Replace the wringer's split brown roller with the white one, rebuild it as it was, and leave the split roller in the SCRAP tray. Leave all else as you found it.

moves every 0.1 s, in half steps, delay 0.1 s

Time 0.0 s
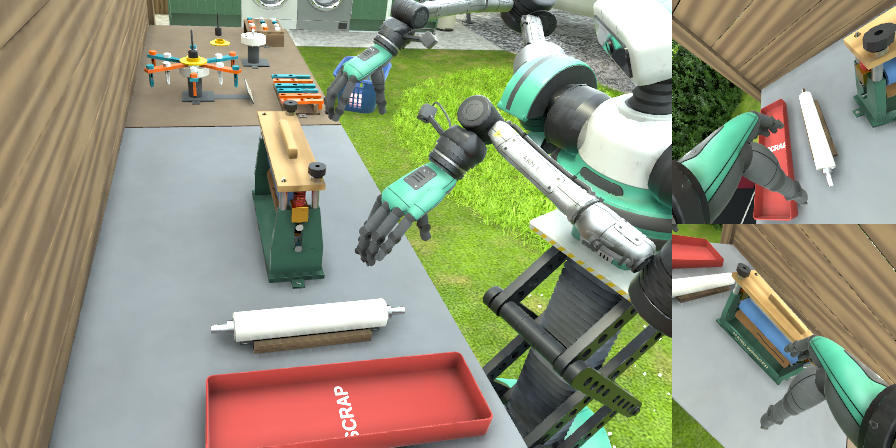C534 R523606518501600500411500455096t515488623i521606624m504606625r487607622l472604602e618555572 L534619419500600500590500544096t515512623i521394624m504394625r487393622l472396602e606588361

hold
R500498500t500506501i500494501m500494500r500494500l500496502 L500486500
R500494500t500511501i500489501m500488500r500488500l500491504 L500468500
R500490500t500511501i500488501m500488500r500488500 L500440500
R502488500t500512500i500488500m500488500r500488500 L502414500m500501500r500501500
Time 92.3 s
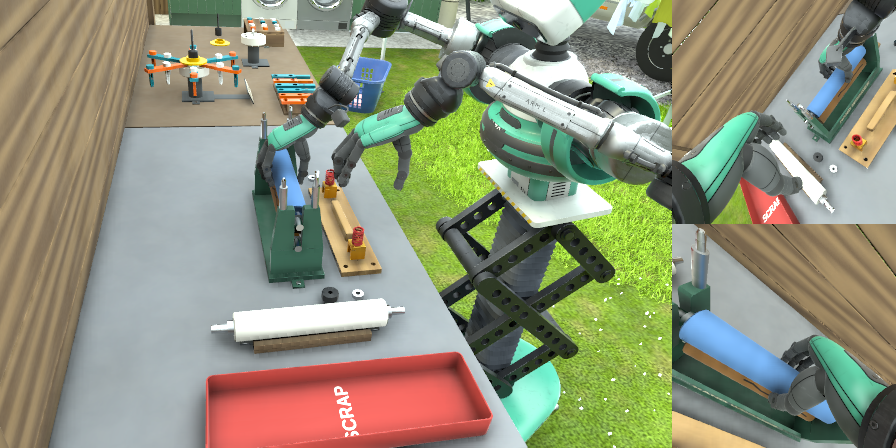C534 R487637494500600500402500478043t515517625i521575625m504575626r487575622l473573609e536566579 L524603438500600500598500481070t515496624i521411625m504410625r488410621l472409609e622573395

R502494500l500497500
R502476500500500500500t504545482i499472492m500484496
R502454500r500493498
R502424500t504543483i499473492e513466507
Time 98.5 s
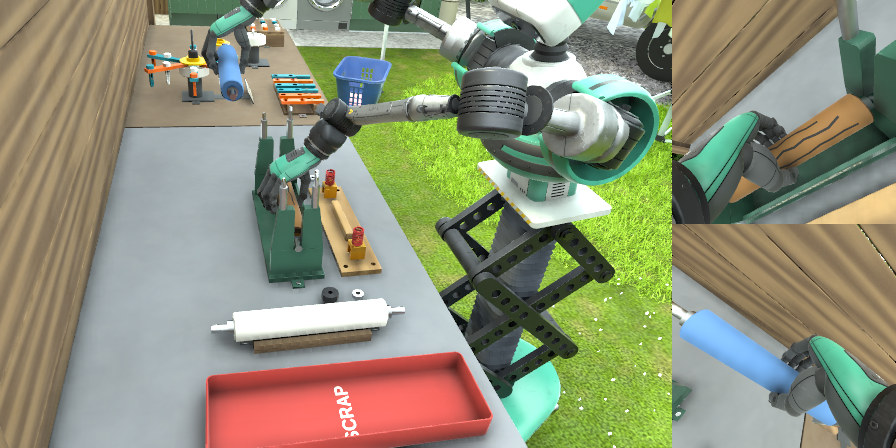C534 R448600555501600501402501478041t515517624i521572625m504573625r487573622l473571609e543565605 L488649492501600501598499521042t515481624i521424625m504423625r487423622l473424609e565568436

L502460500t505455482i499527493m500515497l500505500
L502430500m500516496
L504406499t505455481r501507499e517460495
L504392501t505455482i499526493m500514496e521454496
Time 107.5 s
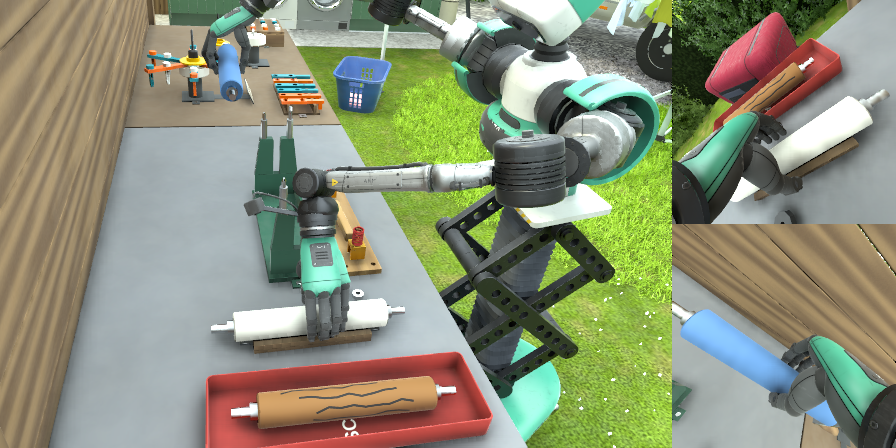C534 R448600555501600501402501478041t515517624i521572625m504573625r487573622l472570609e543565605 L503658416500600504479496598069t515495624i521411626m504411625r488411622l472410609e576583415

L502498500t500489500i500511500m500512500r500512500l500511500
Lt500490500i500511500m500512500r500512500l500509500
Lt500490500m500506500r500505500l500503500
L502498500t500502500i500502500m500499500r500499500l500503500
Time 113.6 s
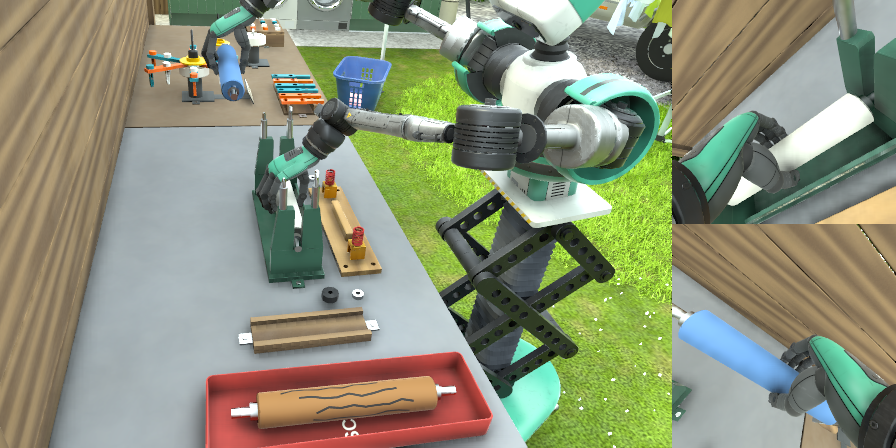C534 R448601555501600501402501478041t515517624i522572625m504573625r487573622l472571609e543565605 L487649492501600499598500519047t515486625i521424626m504424626r487424622l473427610e564579432

Lt500508500i500490500m500490500r500490500l500484499
Lt500504500
hold
Ll500499500
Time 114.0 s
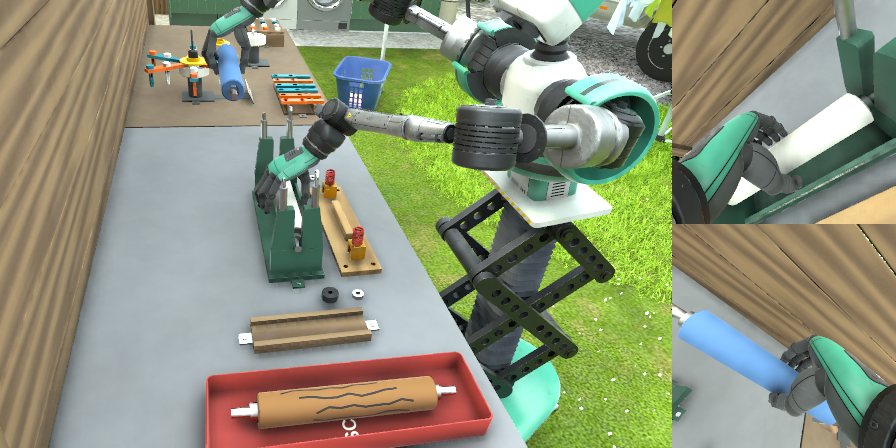C534 R448600555501600501402501478041t515517624i522572625m504573625r487573622l472571609e543565605 L487649492501600499598500519065t515494625i521414626m504414626r487413622l473411609e564579432

L502494498
L502476498
L502454500
L502426500e509462498
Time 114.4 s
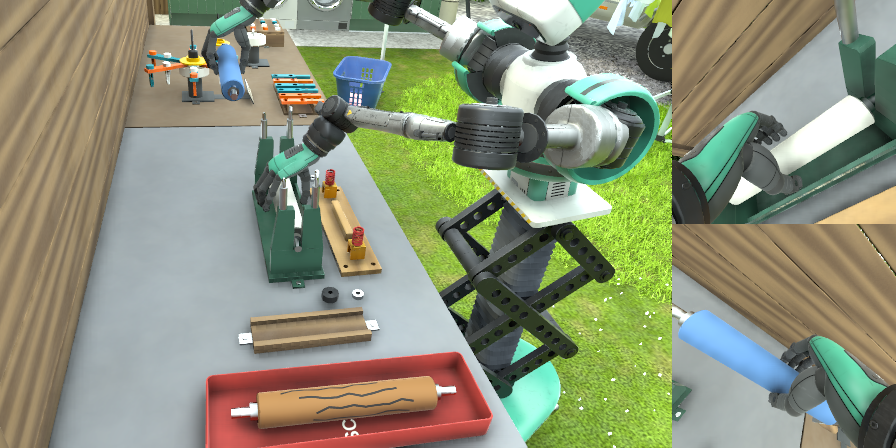C534 R448600555501600501402501478041t515517624i522572625m504573625r487573622l472571609e543565605 L487646492501600499598500520066t515494625i521413626m504413626r487413622l473410609e565578432

L504406499
L507392497
L511390494
L529398479500506500500e532456472
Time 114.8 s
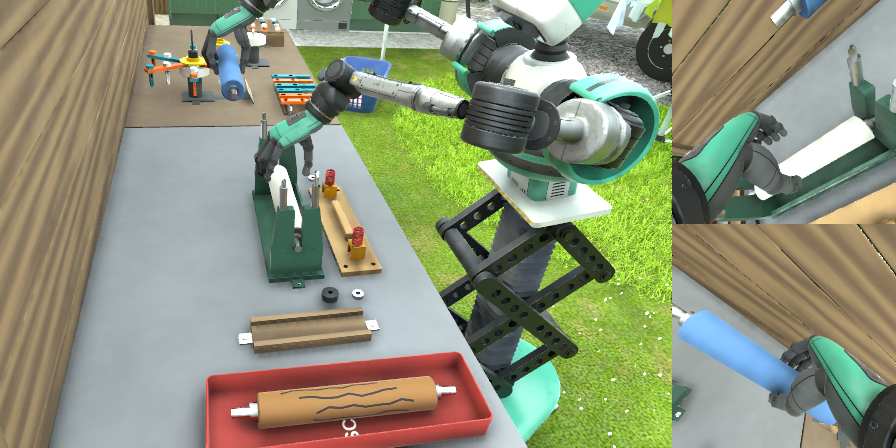C534 R448600555501600501402501478041t515517624i522572625m504573625r487573622l472571609e543565605 L487627492500600499598500520066t515494625i521413626m504413626r487413622l473410609e567570431

R503492496 L548412463500512500500
R508490481 L566426448500516500500
R512490460 L574440437500516500500
R515490434 L576452428500516498500
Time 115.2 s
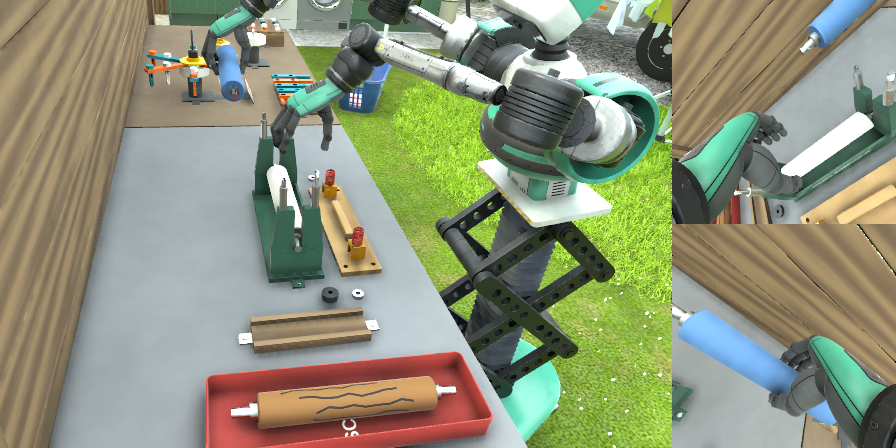C534 R449600553501600500402501478041t515517624i522572625m504573625r487573622l472571609e543565604 L497610484500600498599500511066t515494625i521413626m504413626r487413622l473410609e576563422

R515490415 L575460423500518498500t500502500i500498500m500498500r500498500l500499499
R518490402 L570468416502518498500e590516428
R521490398498500500500e486484446 L563476409502518498500e595524436
R527490399e490484447 L556488403500518498500l500501501e593532443
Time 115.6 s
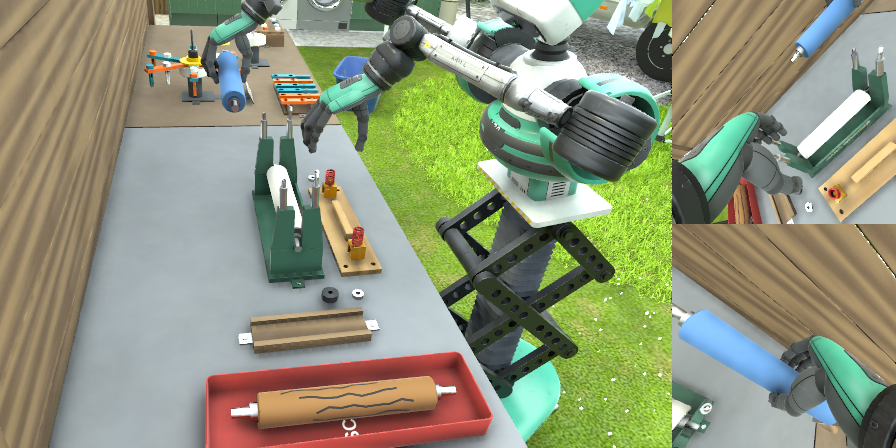C534 R452600535501600500402501478041t515517624i522572625m504573625r487573622l472571609e541563597 L512602468500600500600500499069t515496625i521411626m504411626r487411622l473409608e593565407

R532488402e492484447 L549496400500518498500
R545490407e497484456 L543502400500518500500
R556492413e504482470 L538504406500516500500l500499500
R568492424e506480481 L531504427500512500500
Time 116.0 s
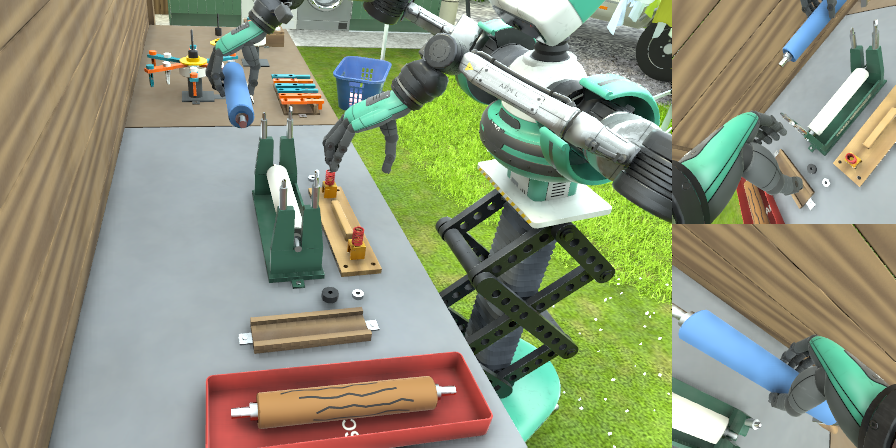C534 R459599515501600500402501478041t515517624i522572625m504573625r487573622l472571609e539560586 L521602447500600500599500486070t515496625i521411626m504411626r487411622l473411609e612572396

R579492432e509478487 L521502449500508498500
R584492437e510478490 L511502476
R583498441e509480487 L506502493
R574518448e507484487
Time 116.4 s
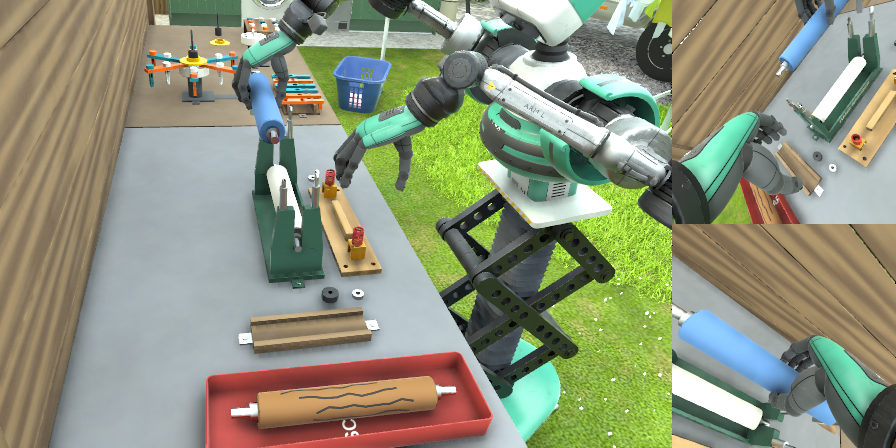C534 R475599501500600500402500478041t515517624i522572625m504573625r487573622l472571609e540556583 L525603438501600500598499481070t515496625i521411626m504411626r487411622l473410609e621577394

R562542457 L502498500
R535568477
R514576493
R502566502
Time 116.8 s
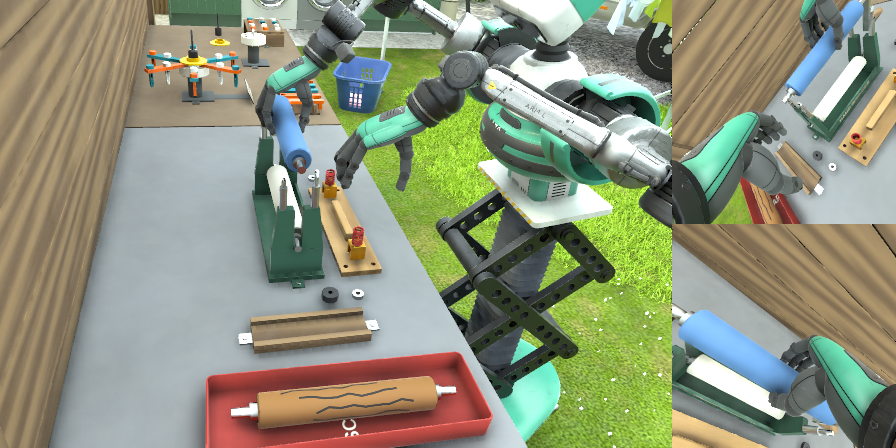C534 R486610493500600500402500478041t515517624i522572625m504573625r487573622l473571609e540555580 L525603438501600500598499481070t515496625i521411626m504411626r487411622l473410609e621577394

R500544502
R502516500
hold
R502494500
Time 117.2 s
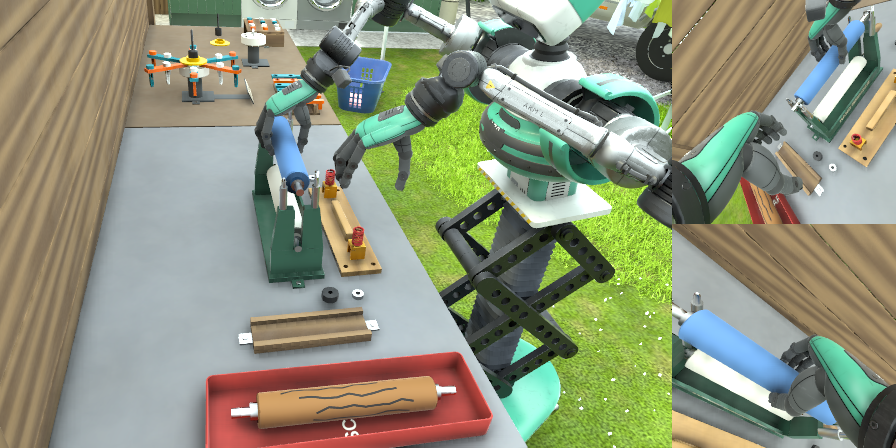C534 R486619493501600500402501478041t515517624i522572625m504573625r487573622l473571609e538560581 L525603438501600500598499481070t515496625i521411626m504411626r487411622l473410609e621577394

hold
hold
hold
hold
R504498501e502494498
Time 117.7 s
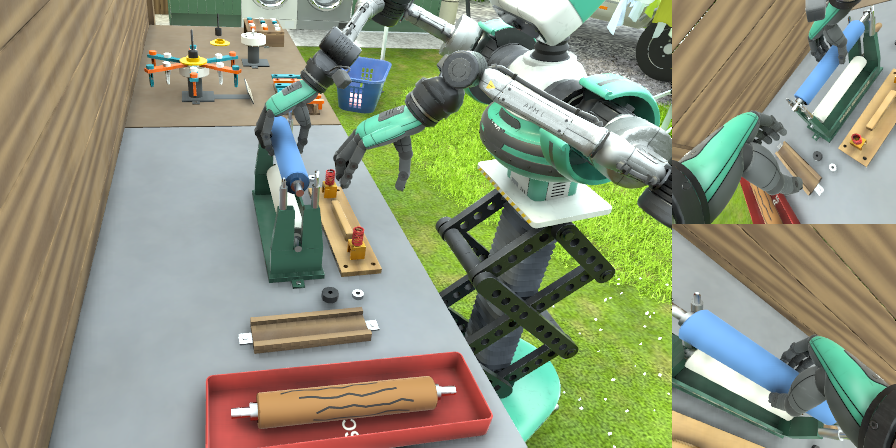C534 R486619493501600500402501478041t515517624i522572625m504573625r487573622l473571609e538560581 L525603438501600500598499481070t515496625i521411626m504411626r487411622l473410609e621577394

R504504503e502498502 L502498500
R503510505498498500500e499504506
R503510505e499504506
R504518503e498506502
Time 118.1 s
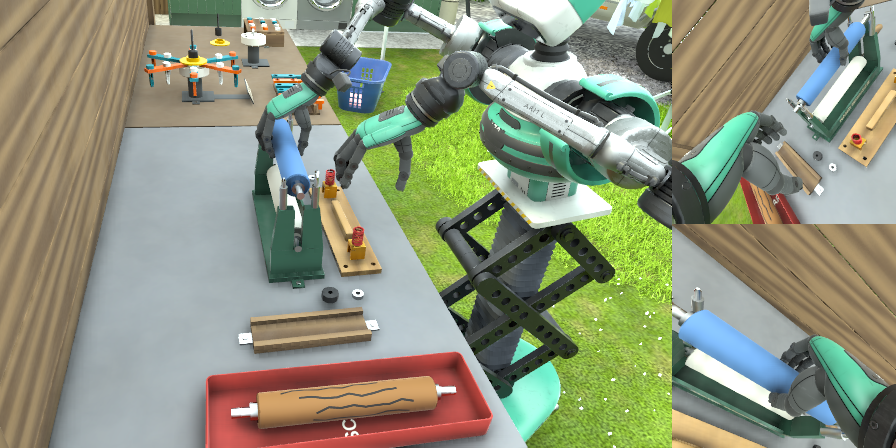C534 R486621494501600499403501478041t515517624i522572625m504573625r487573622l473571609e538560581 L525603438501600500598499481070t515496625i521411626m504411626r487411622l473410609e621577394

R502526500e496510499
R502534500e494514499
R502536500e495512497
R502538500
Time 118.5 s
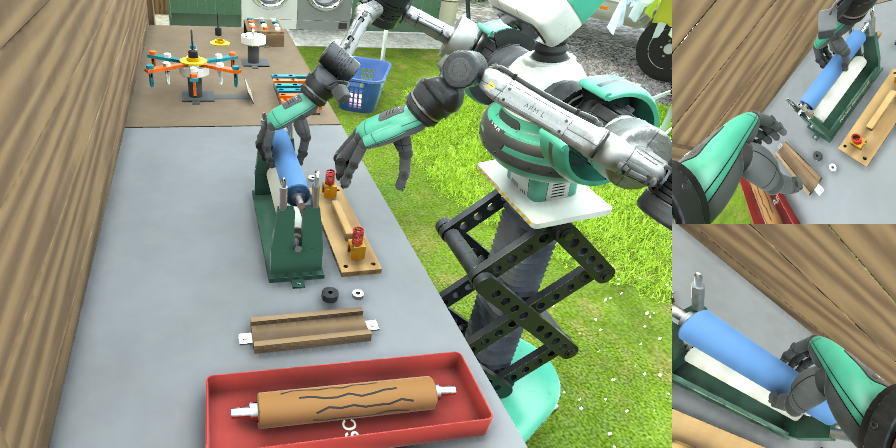C534 R486627494501600499403501477041t515517624i522572625m504573625r487573622l473571609e538562581 L525602438501600500598499481070t515496625i521411626m504411626r487411622l473410609e621577394

R502536500t502534490i498482495r500496499l501498500
R502528500
R502524500t501526494i499486497m500493498r500497499l501499500
R502512500t500509499i501495499m500498499r500499500l500499500
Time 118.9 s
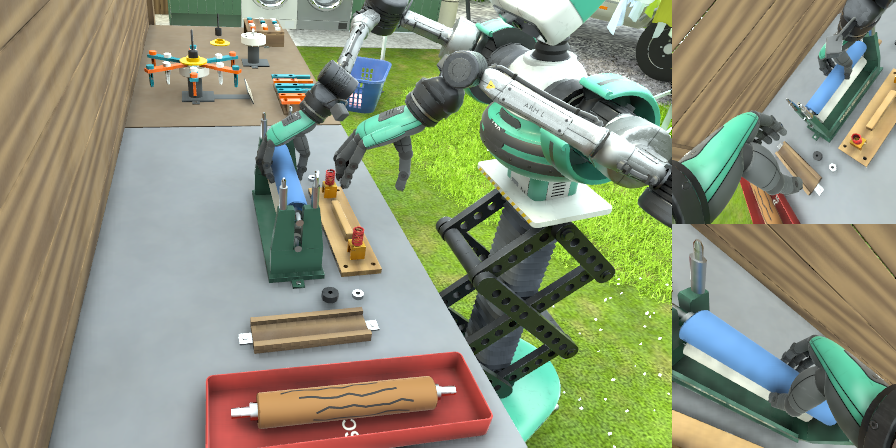C534 R486636494501600499403501477041t515517624i521572625m504573625r487573622l473571609e536566580 L525603438501600500598499481070t515496625i521411626m504411626r487411622l473410609e621577394

Rt500499500i501500500m500501500r500501500l499501500
Rt500499500i501501500r500502500l499502500
Rt500499500i500502500m500502500r500502500l500503500
Rt500498500i500502500m500502500r500503500l500503500
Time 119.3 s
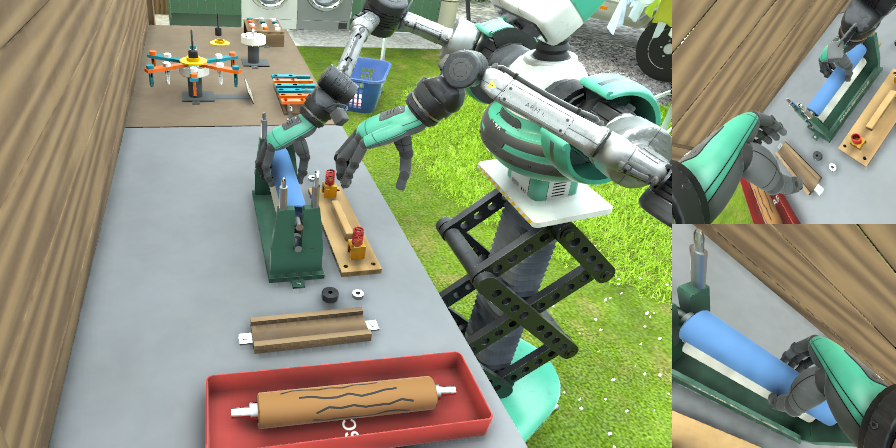C534 R486637494501600499403500477045t516515625i522574626m504574625r487575622l472572609e536566580 L525603438501600500598499481070t515496625i521411626m504411626r487411622l473410609e621577394

Rt500495500i500505500m500506500r500506500l500507500
Rt500492500i500510500m500510500r500510500l500512500
Rt500492500i500511500m500511500r500511500l500514500
Rt500495500i499508500
hold
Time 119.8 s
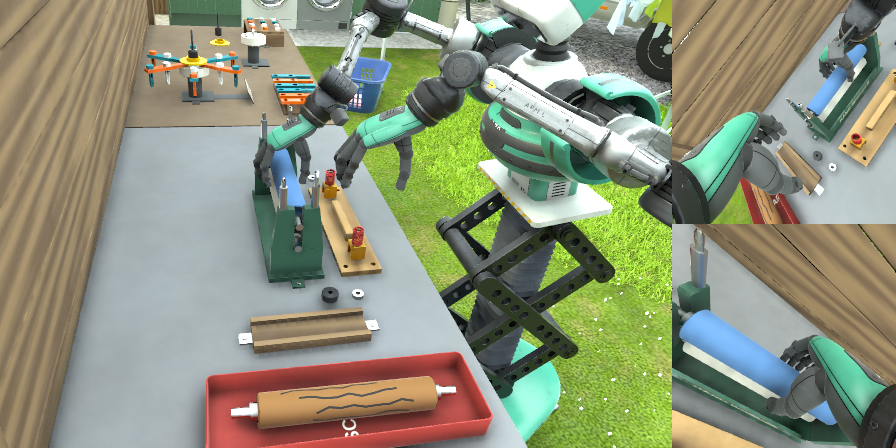C534 R486638494501600499403501477061t515508625i522583626m504584625r487584622l473585609e536567580 L525603438501600500598499481070t515496625i521411626m504411626r487411622l473410609e621577394

Rl500501500
R500496500t500501500 L500500500500502500500t500498500i500502500m500503500r500502500l500502500
R500478500 L501506506500506500500t500493500i500507500m500508500r500508500l500504500
R502456500 L502514513500514500500t500497500i500501500m500503500r500505500
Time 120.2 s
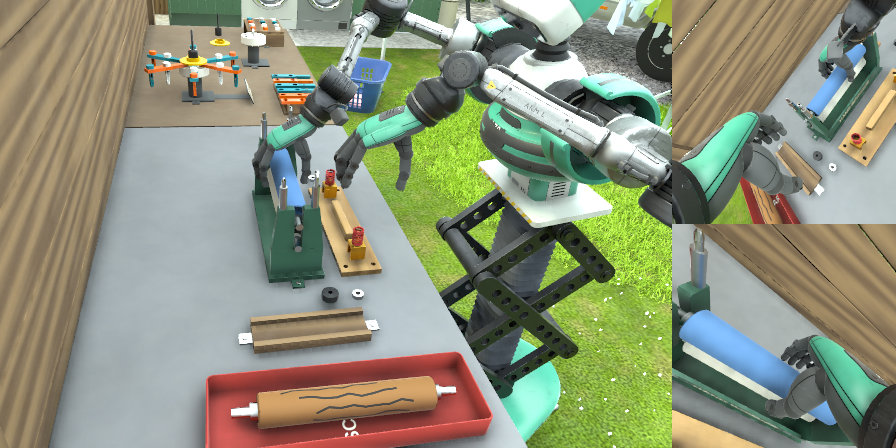C534 R486637494501600499403501477066t515506625i521587626m504587625r487588622l473590609e536567580 L525603438501600500598499480068t515495625i521412626m504412626r487412622l473412610e621577394

R505430505e513466509 L502524521500522502500t501488500i500506500m500503499r500505500l499502499
R512416511500496500500t500502500i500498500m500497500r501497500l500498500 L503532527500530502500t500499500i500501500m500503500l499496499
R532430523500474500500t500504500i500496500m500495500r501495500l500496500 L501542535500538500500t500497500i500504500m500505500r500505500l499498498
R551460539502450500500t500504500i500496500l500496500 L502548541500542500500t500498500i500505500m500505500l499501499
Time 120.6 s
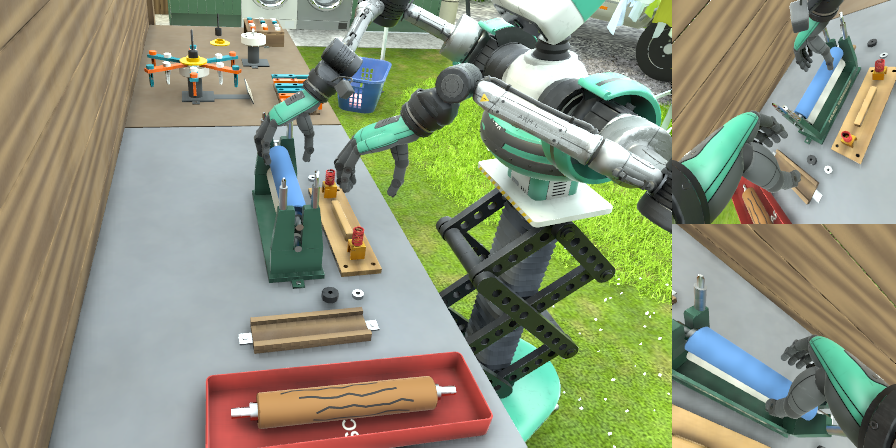C534 R488623495501600499403500475064t515507625i521586626m504586625r487587622l473588609e538561583 L525608443500600500593500464055t515487625i521417626m504418625r487418622l473414610e621578394

R561480551500436500500t500504500i500496500m500495500r500495500l500496500 L499550543500544500500t501482497i499509499m500503499l500505499
R566490556500430500500t499504500i500495500m500495500r500495500l500495500e534516605 L501550543500546500500t500499500i500502500m500501500l500501500
R568500557500430500500t499504500 L502550541500546500500t500494499i500504499m500503499l500502500
R562510555500430500500t500504500i500497500 L502550539500546500500t499507501i500498500m500500501
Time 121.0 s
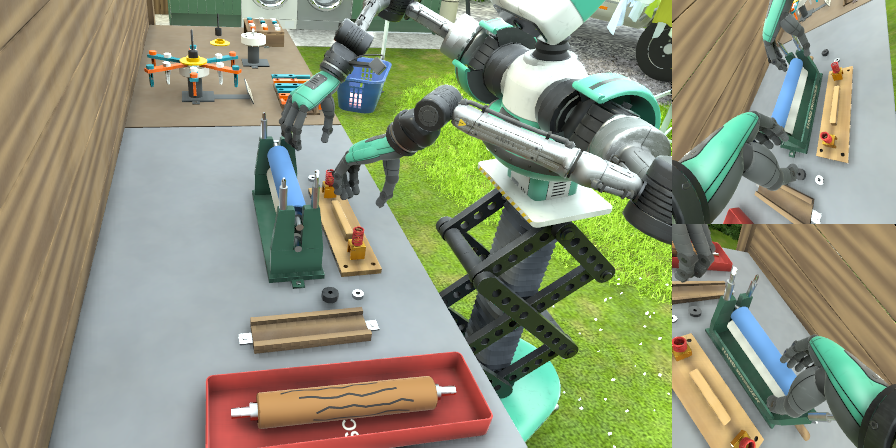C534 R500619506500600500424500435053t515512625i521580626m504580626r488580622l473582609e543562602 L525619451501600500577499436042t516480624i521423625m504421625r487421622l473417609e617580394

R552522553500430500500t501508499i500496499m500497499 L500548539500546500500
R541534551500430500500t500501500i500499500m500500499 L502552541500546500500m500499500
R529546547500430500500m500501500 L500552541500544500500e461506510
R522556543500432498500t500498500 L500548539500542500500
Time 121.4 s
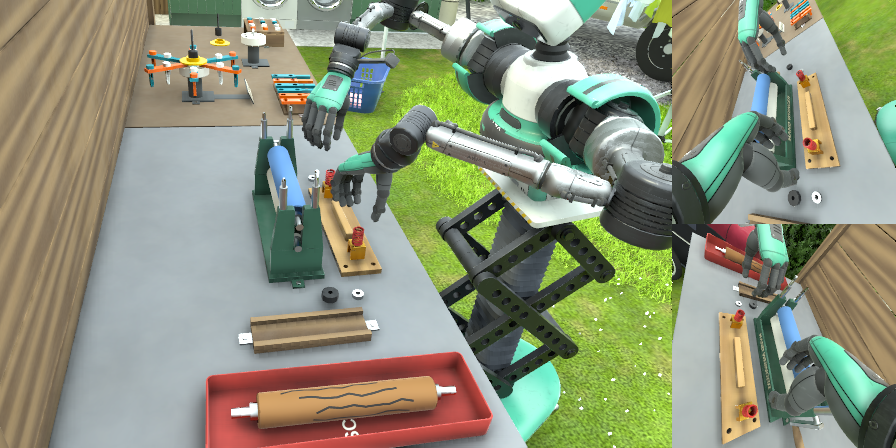C534 R510624517500600500464500407046t515517624i521577625m504577625r488579622l473581609e549571618 L526630460501600499552499414047t515484624i521422625m504422625r487421622l473419609e609582395

R512564541500434498500t500499500 L501542535500538500500
R505564538500438500500e497534504 L502536529500534500500
R502556529500450500500e493528496 L502526523500526500500
R502538519500466500500e493518494 L501518515502516500500
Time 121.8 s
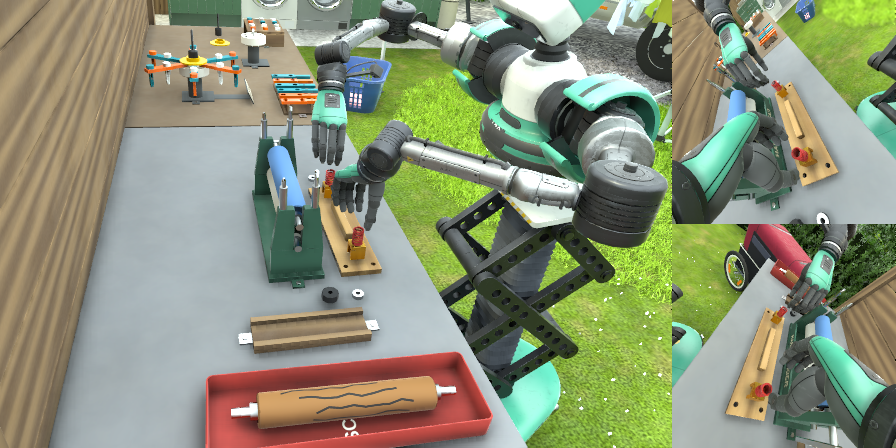C534 R512636525500600500509500400048t515515624i521578626m504579625r488579622l473581609e550581621 L526638467501600499527499404047t515484624i521422625m504422625r487421622l473419609e601584398

R502522511502482500500 L501512506500508500500
L500500502
R500502500
R500500500500500500500
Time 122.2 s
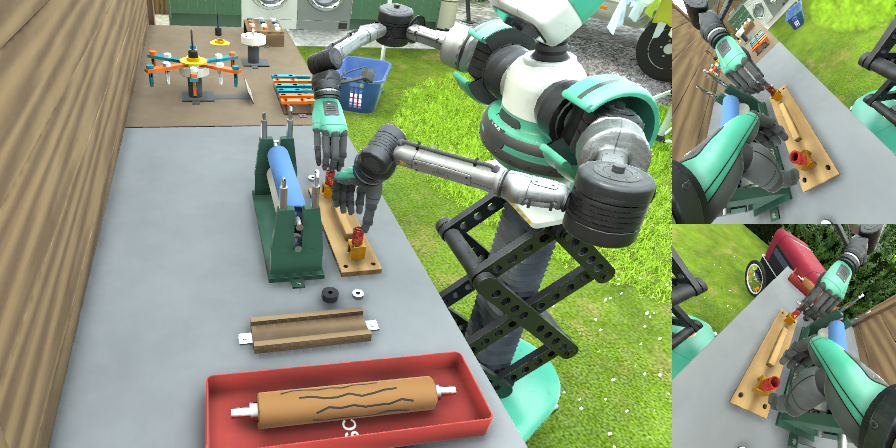C534 R512640527500600500520500402048t515515624i521578626m504579625r488579622l473581609e549583621 L526640468501600499522499402047t515484624i521422625m504422625r487421622l473419609e598585399

hold
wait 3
R500500502 L498500500
hold
hold
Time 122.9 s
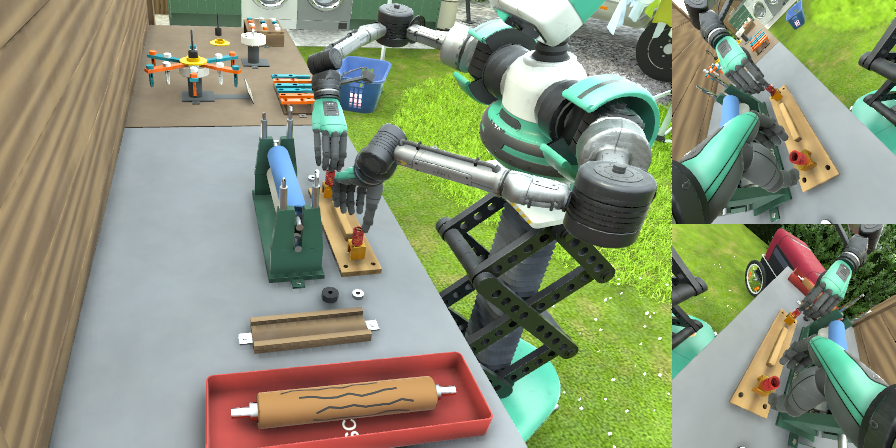C534 R512640527500600500520500402048t515515624i521578626m504579625r488579622l473581609e549583621 L526640468500600499522499403047t515484624i521422625m504422625r487421622l473419609e598585399

hold
R498516500 L500516500
R498534500 L500534500502500500500
R498550502 L500552500502502500500
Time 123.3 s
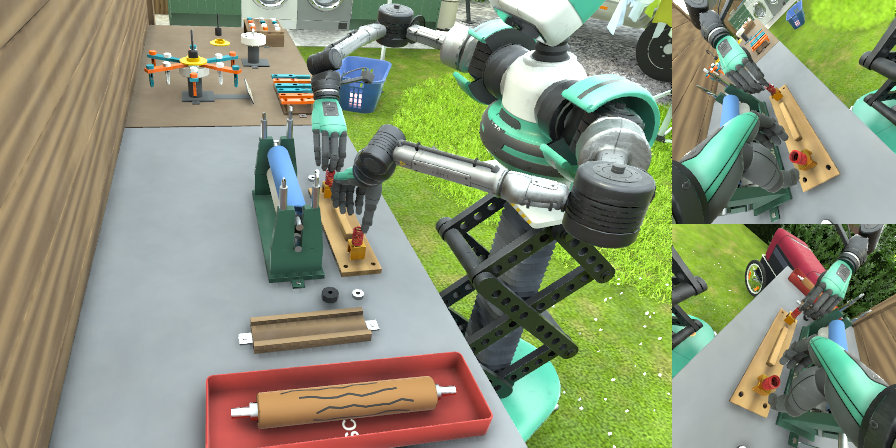C534 R512641527500600500520500402048t515515624i521578626m504579625r488579622l473581609e549584620 L525641468500600499522499403047t515484624i521422625m504422625r487421622l473419609e598586399

R498554502500498500500 L500556500
R498548502 L502548500
R500536502 L502536500e498506502
R500528500 L502530500e498502502
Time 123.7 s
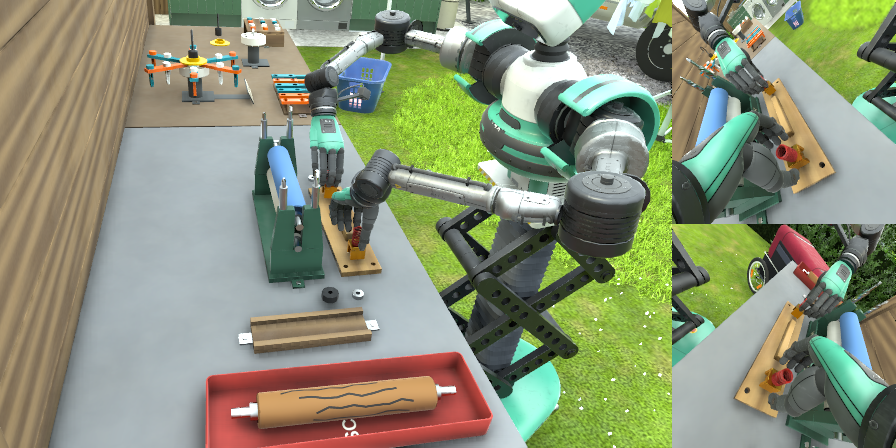C534 R512652527500600500521500402048t515515624i521578626m504579625r488579622l473581609e548588619 L525652468500600500521500402047t515484624i521422625m504422625r487421622l473419609e597590400

R502524500 L500524500
R500516500 L500516500
hold
hold
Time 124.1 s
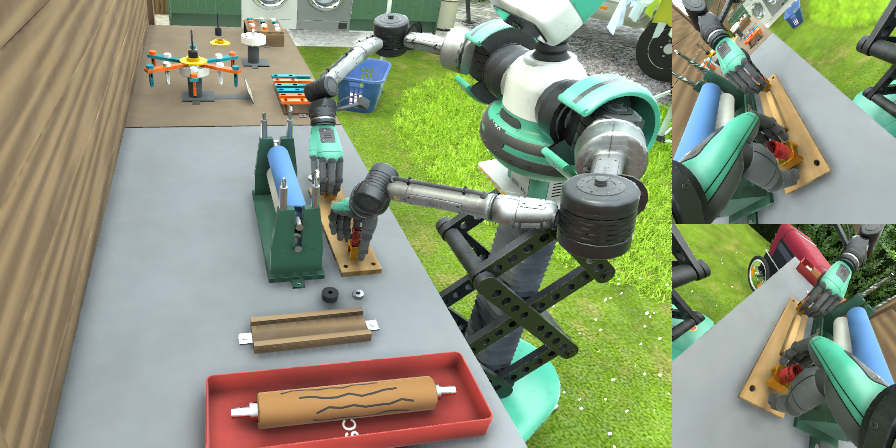C534 R512657527500600500521500402048t515515624i521578626m504579625r488579622l473581609e548589619 L526657468500600500521500402047t515484624i521422625m504422625r487421622l473419609e597591400

Rt500503500i500497500m500497500r500497500l500498500 Lt500497500i500503500m500502500r500503500l500503500
Rt500509500i500491500m500492500r500491500l500492500 Lt500491500i500508500m500508500r500509500l500509500
Rt500512500i500488500m500488500r500488500l500489500 Lt500488500i500511500m500511500r500513499l500512500
Rt500511500i500492500m500488500r500489500l500489500 Lt500489500i500511500m500511500r500508499l500511500
Rt500504500i500499500m500495500r500494500l500496500 Lt501495499i500502500m500501500r500504500l500505500
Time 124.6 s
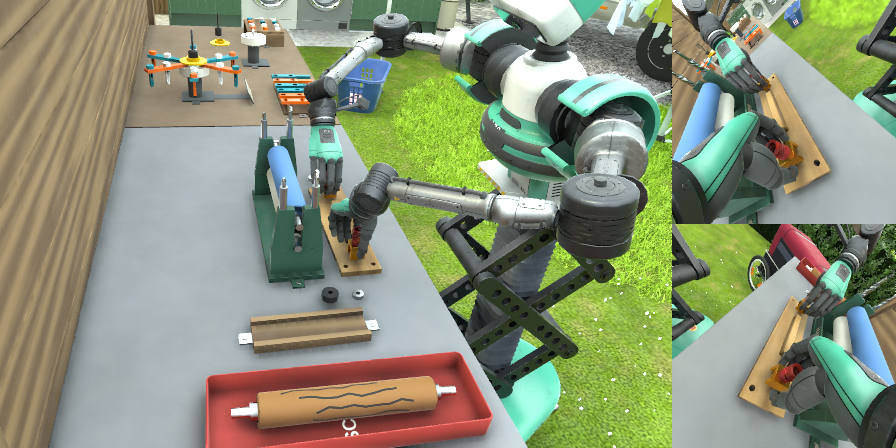C534 R512657527500600500521500402034t515522624i521571626m504572625r488572622l473574609e548589619 L526657468500600500521500402034t515477625i521429625m504429625r487429622l473427609e597591400

Rt500499500i500498500m500500499r500495500l500495500 Lt501490497i500504499m500500499r500502500
Rt500507498i500493499m500499499r500496500l500495500 Lt502482494i500507497m501502498
Rt501516495i500489497m500496498 Lt501482494i500510497m501504498r500501500
R500496500t502521493i500488496m500494498 L500496500t501483495i500512497m500507498r500502500l500502500
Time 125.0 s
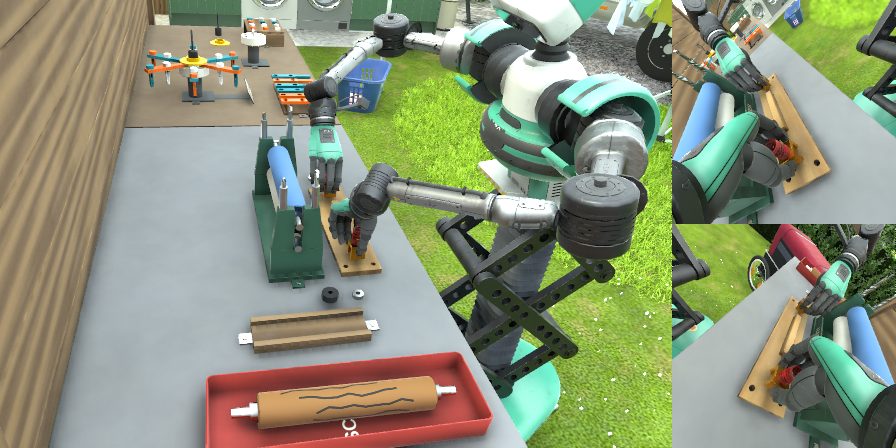C534 R512657527500600500521500402028t515525625i521567626m504568625r488564622l473566609e548589619 L526657468500600500521500402026t515472624i521431625m504430625r487434622l473432609e597591400

R502478500t502519494 L502478500i499513497
R500454500t502519494i499487496m501493498r500499500l499499500 L500454500m500508498
R500424500m501492498e505470505 L500424498
R500402502e507460506 L498400498i500512497m501506498
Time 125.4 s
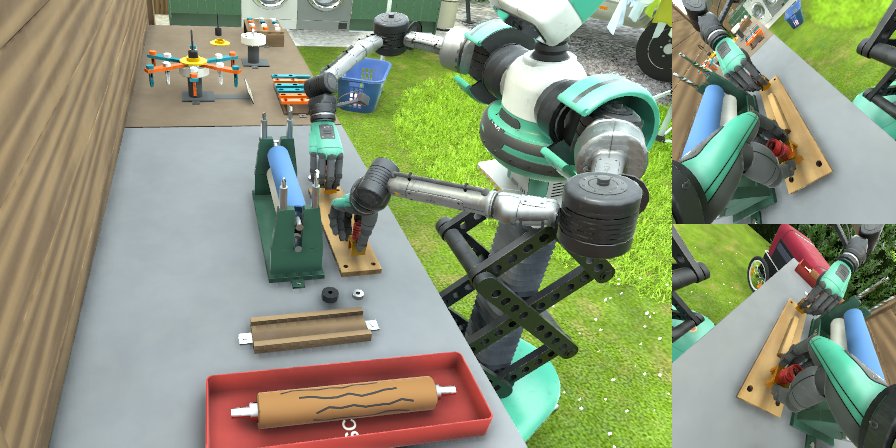C534 R511653527500600500521500402025t515528624i521567625m504568625r488562622l473564609e548588620 L525653468500600500521500402025t515471623i521432625m504431625r487436622l473434609e597590400

R495388503e507462506 L497386495
R493386505e504466501 L495386495502500500500
R493388505e502470498 L495388493
R491384502498500500500e501464494 L493382493
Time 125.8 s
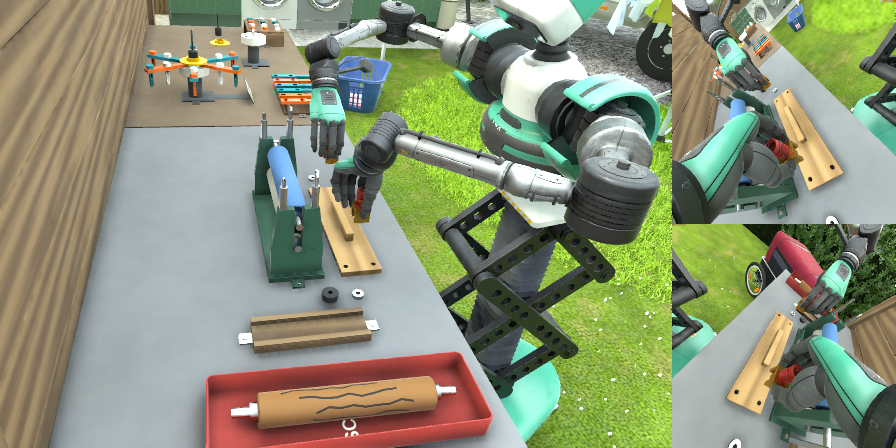C534 R511632528500600500521500402025t516528624i521567625m504568625r488561622l472563609e549581620 L525632467500600501521501402025t515471624i521432625m504431625r487436622l473434609e599583399

R493386505e500464492 L493384493
R487386505e495466483 L487388491
R465400501500498500500e486464469 L466402485502502500500
R435420497 L440420476
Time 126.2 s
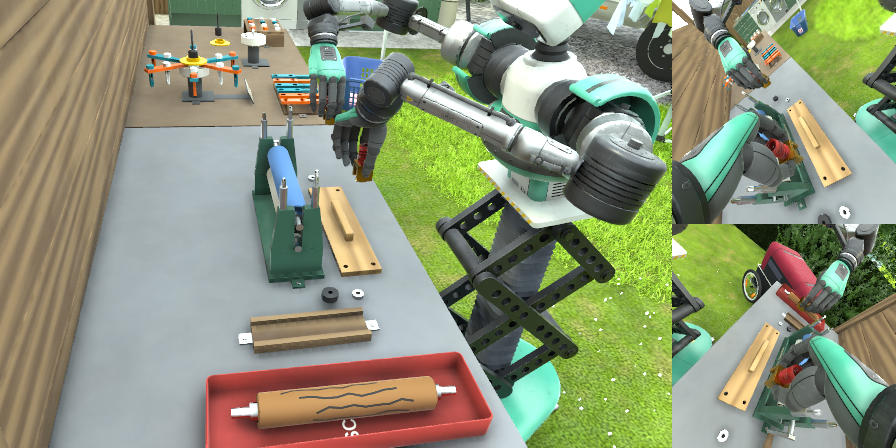C534 R508608529500600499521499402025t516528624i521567625m504568625r488561622l472563609e549574619 L523608465500600501522501402025t515471624i521432625m504431625r487436622l473434609e597576401

R409454496 L415454466
R393486493498500500500 L402484462
R395514493 L401512464e432494556
R409534494 L414532470500500500500
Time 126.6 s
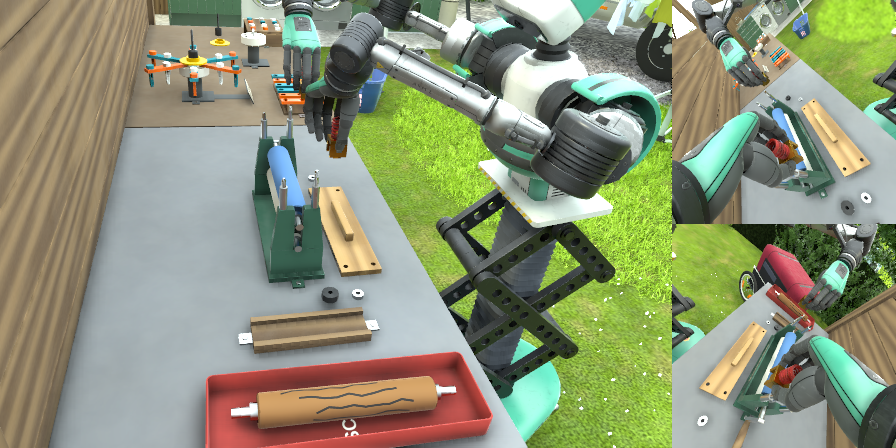C534 R492597528501600499522498402025t516528624i521567625m504568625r488561622l472563609e542570606 L507597459500600502521502402025t515471624i521432625m504431625r487436622l473434609e585572409

R445564497e477520461 L449562481
R480586500e492530498 L483586492
R500580502e499532516 L500580498
R504556501e500522512 L504556501
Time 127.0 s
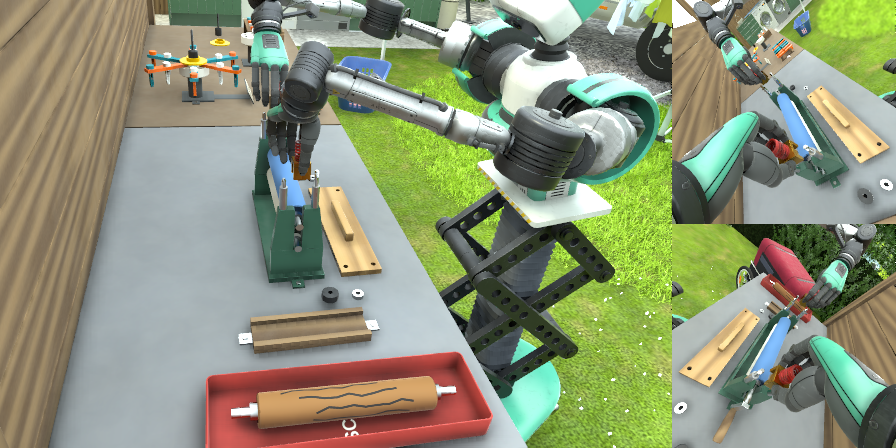C534 R479609527501600498522498402025t516528624i521567625m504568625r488561622l472563609e538574597 L495609455501600503521502402025t515471624i521432625m504431625r487436622l473434609e577576415

R502526500 L502526500
R502510500500500500500 L502510498
hold
L500498500
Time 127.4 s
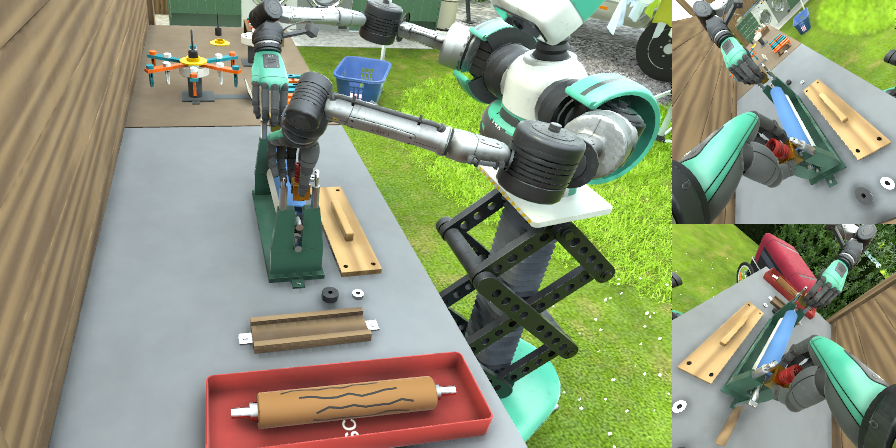C534 R479617527501600498522498402025t516528624i521567625m504568625r488561622l472563609e538577599 L496617455500600502521502402025t515471624i521432625m504431625r487436622l473434609e578579414

hold
hold
hold
R502502500497500504500 L502504500t503483495
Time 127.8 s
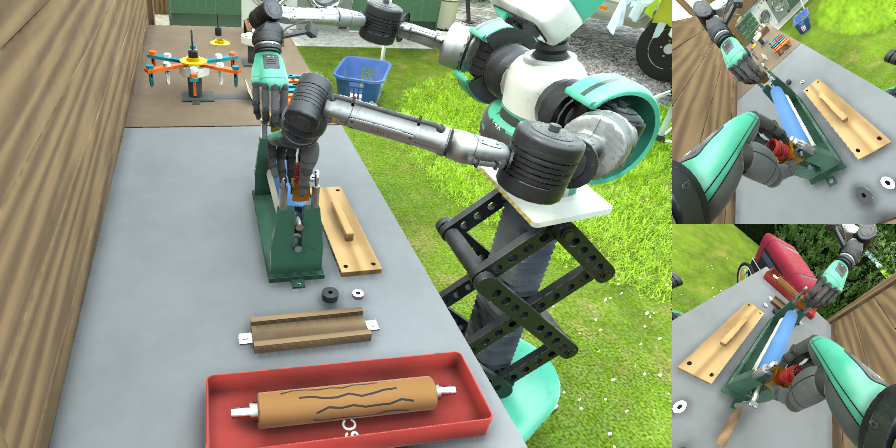C534 R479617527501600498522498402025t516528624i521567625m504568625r488561622l472563609e538577599 L495617455500600502521502402025t515471624i521432625m504431625r487436622l473434609e578579414

R504508503495502505500 L500512500502502500500
R504518503 L500520500
R502524502500500502500 L500526502
R500528500504500501500 L500528500496500501500
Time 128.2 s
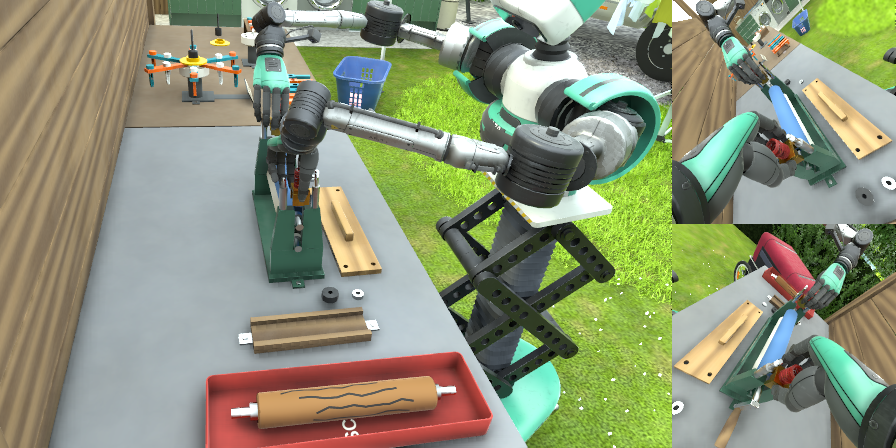C534 R480620527498600496521496402025t516528624i521567625m504568625r488561622l472563609e539578602 L495620455500600503520503402025t516471624i521432625m504431625r487436622l473434609e578580414

R500526500508500502500t500518495 L500524500492500500500
R502516498m500492497r500496499 L502514500
R502506500 L502506502
R500506500 L502506500
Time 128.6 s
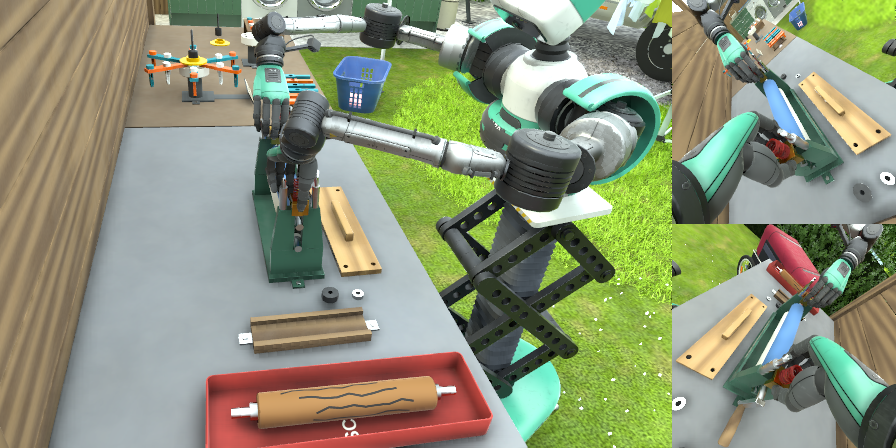C534 R479625527498600500522500402025t515527624i521567625m504568625r488560622l472563609e538580601 L495625455500600500520500402025t516471624i521432625m504431625r487436622l473434609e578582414

R500510500t501519494r500500499 L502510500
R500514502 L500514500502500500500
R500512502498500500500 L500512500t501484495
L500504500502500500500
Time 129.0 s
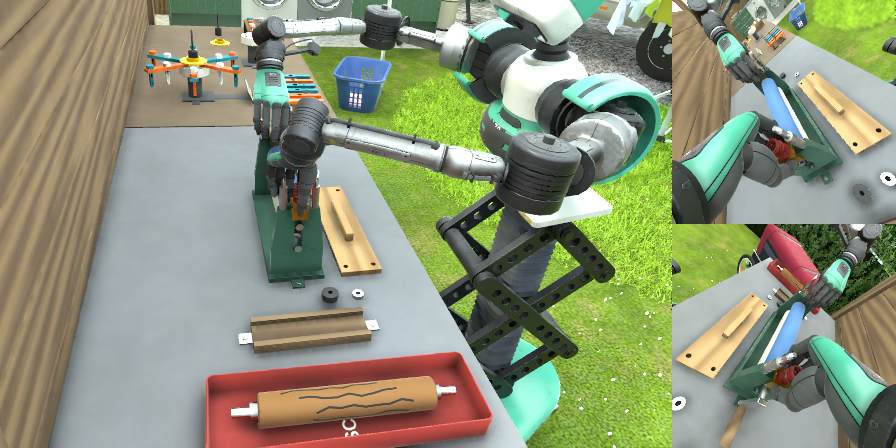C534 R479627527498600499522500402025t515527624i521567625m504567625r488561621l472563609e538581601 L495627455500600500520500402025t516471624i521432625m504431625r487436622l473434609e578583413

hold
hold
hold
R502500502t500510498i500493499m500496499 L502500500t500492498i500506498m500503499
Rt499500500i500499500m500499500 Lt501500500i500501500m500501500
